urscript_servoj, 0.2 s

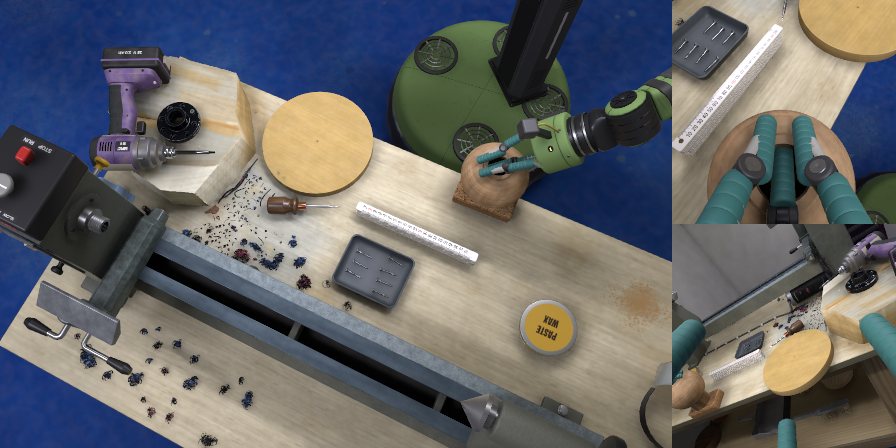R joints 4 13 -9 138 -127 57 -21, 455 -24 1122, 63 78 -7, 78 -63 -1, 102. L joints 98 132 -113 116 -61 34 -24, 328 495 1005, 78 -21 -59, 6 -91 40, 14. Torso joints 786. Camera 637 826 1991, -4 -31 -95, -95 32 -6
servoj([0.0683, 0.2314, -0.1656, 2.4031, -2.2121, 0.9897, -0.3611]) # right
rq_move(0) # right
servoj([1.7148, 2.3000, -1.9724, 2.0332, -1.0620, 0.6002, -0.4134]) # left
rq_move(221) # left
set_torso([0.786])

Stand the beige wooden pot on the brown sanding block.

servoj([0.0708, 0.2292, -0.1683, 2.4017, -2.2160, 0.9913, -0.3596]) # right
servoj([1.7016, 2.2903, -1.9631, 2.0316, -1.0693, 0.6013, -0.3972]) # left
rq_move(184) # left
